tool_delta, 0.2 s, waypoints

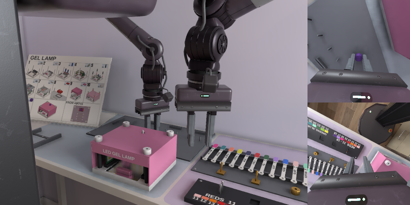R 103 233 535, 0 100 0, -100 0 -3, 27. L -2 345 864, 0 100 0, -87 0 -49, 23. Base. Camera 375, 0 27 96, 100 -1 0

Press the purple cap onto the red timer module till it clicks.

R500500500500499500500 L523519459500500499478 B500500500
